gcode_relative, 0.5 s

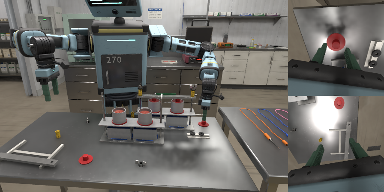R 479 -341 306, 0 0 -100, 98 -18 0, 71. L 353 471 56, 0 0 -100, 85 -53 0, 50. Base. Camera 1306 -106 587, -92 19 -35, 20 98 0

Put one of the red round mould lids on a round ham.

T2 G91 G1 X-0.2 Y-0.6 Z-32.3 A0.2 B0.4 C0.0 S49.6
